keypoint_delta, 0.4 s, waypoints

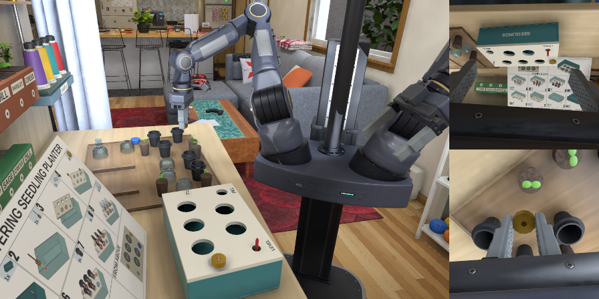R -141 394 1093, -1 100 1, -20 1 -98, 25. L 320 240 587, -68 73 -6, 8 0 -100, 110. Base. Camera 1364, 1 41 91, 100 -2 0

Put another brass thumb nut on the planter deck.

R510488420479501489522500511 L500500500500500500500500500 B500500500
